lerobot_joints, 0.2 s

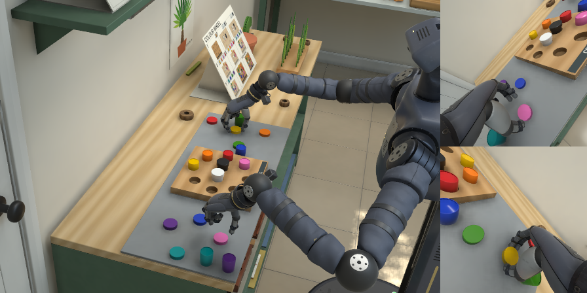R joints 47 43 -43 87 53 -65 9, 635 -260 27, -1 0 -100, 94 34 -1, 35, tips 15 20 124, 24 70 125, 6 70 125, -9 40 58, -21 40 53. L joints 33 64 -32 111 63 -64 14, 526 316 69, 0 0 -100, -94 35 0, 50, tips 15 -14 125, 24 -79 125, 6 -79 126, -10 -40 66, -22 -39 59. Torso joints 631. Base. Camera 277 1460 1111, 19 -81 -55, -96 -27 7
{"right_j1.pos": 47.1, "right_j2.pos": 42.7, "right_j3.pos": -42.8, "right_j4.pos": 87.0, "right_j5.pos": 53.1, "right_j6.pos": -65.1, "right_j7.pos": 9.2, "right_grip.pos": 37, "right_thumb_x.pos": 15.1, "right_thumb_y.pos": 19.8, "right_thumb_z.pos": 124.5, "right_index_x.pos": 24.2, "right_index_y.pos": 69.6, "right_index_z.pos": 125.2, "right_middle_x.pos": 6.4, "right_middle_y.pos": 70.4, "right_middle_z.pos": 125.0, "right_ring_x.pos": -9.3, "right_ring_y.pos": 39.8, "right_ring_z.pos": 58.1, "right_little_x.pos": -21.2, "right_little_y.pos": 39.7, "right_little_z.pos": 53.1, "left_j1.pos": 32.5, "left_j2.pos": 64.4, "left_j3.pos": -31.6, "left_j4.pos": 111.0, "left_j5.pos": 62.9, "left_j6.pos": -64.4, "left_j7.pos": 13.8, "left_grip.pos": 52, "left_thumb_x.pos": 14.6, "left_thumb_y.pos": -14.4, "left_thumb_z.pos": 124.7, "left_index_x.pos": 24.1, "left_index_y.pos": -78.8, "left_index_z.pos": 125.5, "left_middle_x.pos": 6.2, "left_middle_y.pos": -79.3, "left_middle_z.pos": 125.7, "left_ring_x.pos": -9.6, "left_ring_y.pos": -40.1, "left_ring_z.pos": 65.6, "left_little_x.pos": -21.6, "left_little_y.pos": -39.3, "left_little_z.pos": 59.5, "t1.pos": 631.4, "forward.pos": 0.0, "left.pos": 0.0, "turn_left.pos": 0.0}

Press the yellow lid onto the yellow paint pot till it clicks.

{"right_j1.pos": 49.5, "right_j2.pos": 40.8, "right_j3.pos": -43.2, "right_j4.pos": 87.6, "right_j5.pos": 52.0, "right_j6.pos": -67.8, "right_j7.pos": 11.1, "right_grip.pos": 21, "right_thumb_x.pos": 16.7, "right_thumb_y.pos": 35.9, "right_thumb_z.pos": 121.3, "right_index_x.pos": 23.1, "right_index_y.pos": 61.9, "right_index_z.pos": 123.3, "right_middle_x.pos": 6.5, "right_middle_y.pos": 63.7, "right_middle_z.pos": 122.7, "right_ring_x.pos": -10.4, "right_ring_y.pos": 40.8, "right_ring_z.pos": 56.4, "right_little_x.pos": -21.1, "right_little_y.pos": 40.4, "right_little_z.pos": 52.4, "left_j1.pos": 32.5, "left_j2.pos": 64.4, "left_j3.pos": -31.6, "left_j4.pos": 110.9, "left_j5.pos": 62.9, "left_j6.pos": -64.4, "left_j7.pos": 13.7, "left_grip.pos": 52, "left_thumb_x.pos": 14.7, "left_thumb_y.pos": -15.1, "left_thumb_z.pos": 124.7, "left_index_x.pos": 24.1, "left_index_y.pos": -79.0, "left_index_z.pos": 125.5, "left_middle_x.pos": 6.2, "left_middle_y.pos": -79.4, "left_middle_z.pos": 125.6, "left_ring_x.pos": -9.5, "left_ring_y.pos": -40.1, "left_ring_z.pos": 65.6, "left_little_x.pos": -21.4, "left_little_y.pos": -38.5, "left_little_z.pos": 59.6, "t1.pos": 631.5, "forward.pos": -0.2, "left.pos": 0.0, "turn_left.pos": 0.0}
